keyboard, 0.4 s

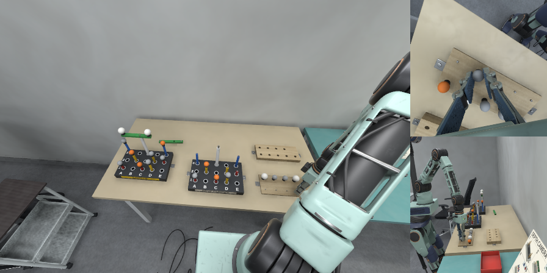R 453 722 317, 0 100 0, -76 0 -65, 22. Base. Camera 758, 0 74 67, 100 0 0

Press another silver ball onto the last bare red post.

> a1 r9 x22
